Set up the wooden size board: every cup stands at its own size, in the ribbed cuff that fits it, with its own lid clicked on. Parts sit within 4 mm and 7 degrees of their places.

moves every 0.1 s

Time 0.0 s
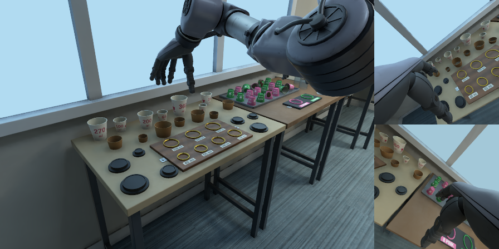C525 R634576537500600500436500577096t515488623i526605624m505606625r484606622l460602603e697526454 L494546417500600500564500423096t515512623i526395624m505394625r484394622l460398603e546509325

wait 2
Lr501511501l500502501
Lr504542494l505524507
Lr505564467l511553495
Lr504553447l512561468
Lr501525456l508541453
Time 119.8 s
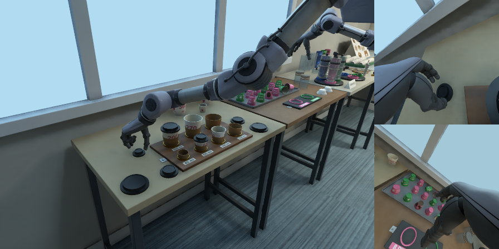C525 R654556585500600500436500577096t515488623i526605624m505606625r484606622l460602603e735533524 L452617448500600500594500466051t515486624i523420626m505420625r489460566l473462560e547538418

hold
hold
hold
L501508500t500498500i500502500m500502500
L502515501t500495500i499506500m500505500
L501513501t500491500i499509500m500509500
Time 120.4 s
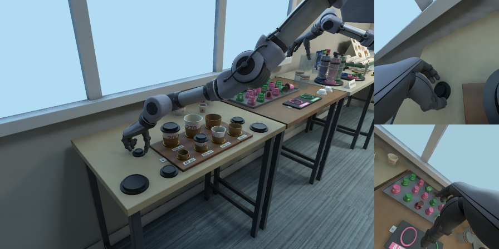C525 R654556585500600500436500577096t515488623i526605624m505606625r484606622l460602603e735533524 L452621448500600500594500465045t515484624i523424626m505424625r489460566l473462560e546537421

L500506501t500489500i499511500m500510500
Lt500489500i499511500m500511500
Lt500490500i499506500m500505500
Lt500502499i499507499m500500499
Lt500496499i500504499m500504499
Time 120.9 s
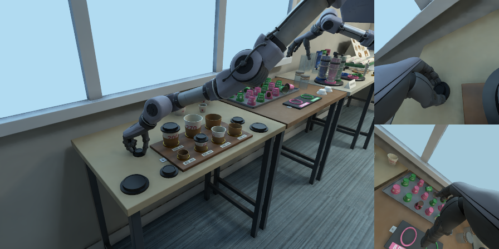C525 R654556585500600500436500577096t515488623i526605624m505606625r484606622l460602603e735533524 L452621449500600500594500466032t515479625i522433626m505430626r489460566l473462560e545537423

Lt501491498i500506498m500506498r500500497l500500498
Lt500491499i500504499m500504499
Lr500500497l500500497
Lr500500497
L501500499t501490498i500505498m500505498r500500497l500500498
L501493500500501500500t501489498m500506498l500500498
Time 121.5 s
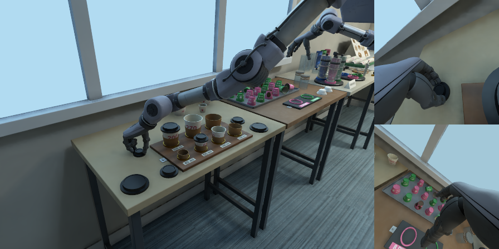C525 R654556585500600500436500577096t515488623i526605624m505606625r484606622l460602603e735533524 L452621448500600500594500466032t514479625i522434626m505430626r489460562l473462556e546537422

L501484501500503500500r500500497l500500498
L503471507500506500500l500500498
L508461514500508500500r500499497l500499498
L515458524500510499500
L520462533500512499500r500499498l500499498
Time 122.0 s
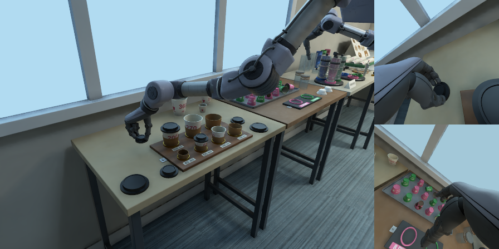C525 R654556585500600500436500577096t515488623i526605624m505606625r484606622l460602603e735533524 L456606454500600500589500455032t514479625i522434625m505430626r488459558l473462553e550539410

L524468540501512500500
L526475543501512499500
L528480545500512499500r500499499l500499499
L528483547500512500500
L528487547500512500500
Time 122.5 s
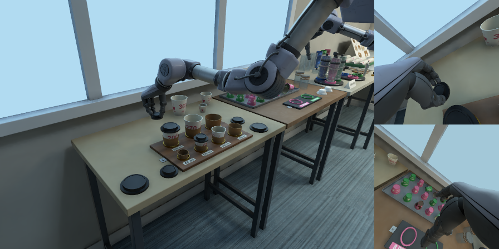C525 R654556585500600500436500577096t515488623i526605624m505606625r484606622l460602603e735533524 L470592477499600500577500437032t514479625i522434625m505430626r488458556l472461551e555543414

L529490547500512499500
L529492548501512499500
L529495548501512499500
L529497547500512500500
L530498549500512500500
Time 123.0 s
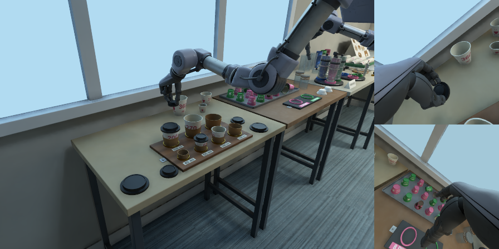C525 R654556585500600500436500577096t515488623i526605624m505606625r484606622l460602603e735533524 L486588502500600500562500421032t514479625i522434625m505430626r488458556l472460551e563547432

L530500549500512499500
L530502549500512499500
L529504548500511500500
L530506548500511500500
L529508547500512500500
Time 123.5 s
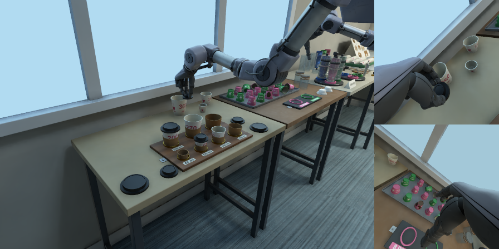C525 R654556585500600500436500577096t515488623i526605624m505606625r484606622l460602603e735533524 L502590527500600499543499410032t514479625i522434625m505430626r488458556l472460551e571545453

L529510547501512500500
L528514545501511500500
L527518543500511500500
L523522538500511500500
L518524531501509500500
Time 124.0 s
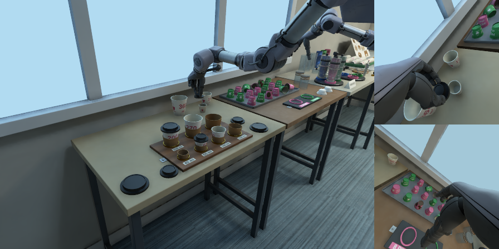C525 R654556585500600500436500577096t515488623i526605624m505606625r484606622l460602603e735533524 L517598551501600499523499403032t514479625i522434625m505430626r488458556l472460551e575536470

L511522518501506500500
L506517507
L502509501500501500500
L500503500
hold
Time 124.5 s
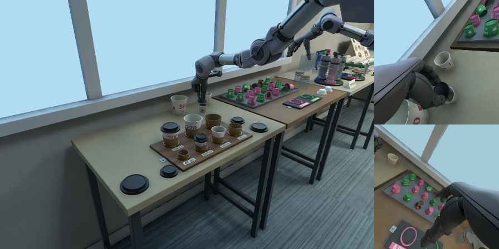C525 R654556585500600500436500577096t515488623i526605624m505606625r484606622l460602603e735533524 L520606556501600500517500401032t514479625i522434625m505430626r488458556l472460551e572532475

hold
hold
hold
hold
L503507498
L506514497
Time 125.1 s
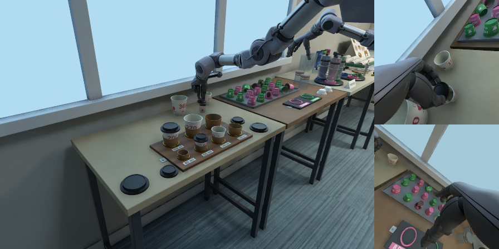C525 R653556585500600500436500577096t515488623i526605624m505606625r484606622l460602603e735533524 L520607555501600500517500401032t514479625i522434625m505430626r488458556l472460551e572532475

L506513497
L503507499
L500505500
L500506500
L501509498
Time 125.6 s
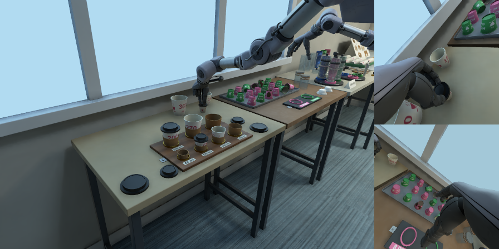C525 R654556585500600500436500577096t515488623i526605624m505606625r484606622l460602603e735533524 L522611555501600500517500401030t515478625i522436624m505430626r488458556l472460551e572531475

L502512497
L504515494
L505518492
hold
L505516492
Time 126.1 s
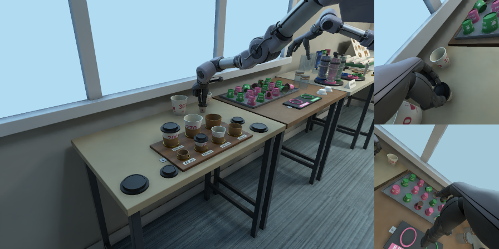C525 R653556585500600500436500577096t515488623i526605624m505606625r484606622l460602603e735533524 L521612556500600500517500402030t515480625i522438624m505432625r488458556l472460551e572531476

L504509494
L502500497
L500493499
L498486502
L497484504
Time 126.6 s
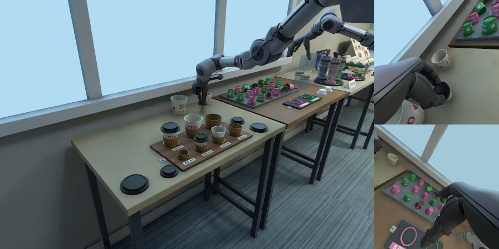C525 R654556585500600500436500577096t515488623i526605624m505606625r484606622l460602603e735533524 L521608556501600500517500401030t515478625i522436624m505430626r488458556l472460551e572532475

L498487503
L499494500
hold
hold
hold
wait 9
